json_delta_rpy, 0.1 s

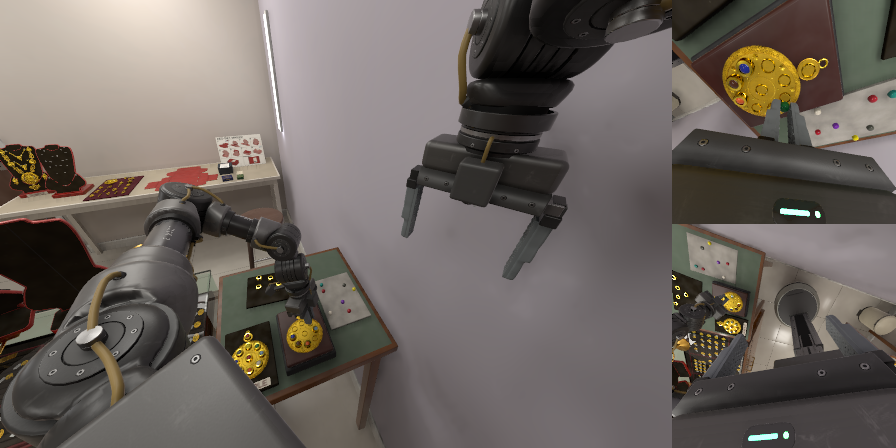R 380 75 538, 0 0 -100, 0 -100 0, 110. L 390 378 83, 6 -16 -99, 93 37 0, 12. Base. Camera 119 55 716, 65 52 -56, 62 -78 0

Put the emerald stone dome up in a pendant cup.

{"left": {"position": {"x": 0.0, "y": -0.1, "z": -4.9}, "grip": 0.00}}
